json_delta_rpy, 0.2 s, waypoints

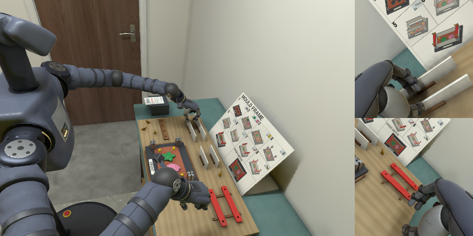R 516 -305 184, 1 0 -100, 98 19 1, 33, tips 15 23 125, 24 71 126, 6 71 126, -10 41 66, -22 39 59. L 684 223 96, 7 0 -100, -100 1 -7, 20, tips 15 -30 125, 24 -64 125, 6 -64 125, -10 -40 66, -22 -39 60. Base. Camera 328 -667 847, 23 75 -62, 97 -24 7

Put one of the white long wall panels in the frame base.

{"right": {"position": {"x": 0.2, "y": -0.3, "z": 0.1}, "thumb": {"thumb_x": 0.1, "thumb_y": -0.1, "thumb_z": 0.0}, "index": {"index_x": -0.7, "index_y": 0.9, "index_z": 0.0}, "ring": {"ring_x": 0.0, "ring_y": 0.1, "ring_z": -0.4}, "little": {"little_x": 0.2, "little_y": 0.0, "little_z": 0.0}}, "left": {"position": {"x": 0.1, "y": -0.1, "z": -9.5}, "grip": 0.15, "thumb": {"thumb_x": 0.0, "thumb_y": -6.0, "thumb_z": -1.5}, "index": {"index_x": 0.0, "index_y": 2.5, "index_z": -0.5}, "middle": {"middle_x": 0.0, "middle_y": 2.0, "middle_z": -0.5}, "ring": {"ring_x": 0.0, "ring_y": 0.0, "ring_z": -1.0}, "little": {"little_x": 0.6, "little_y": 0.0, "little_z": -1.0}}}
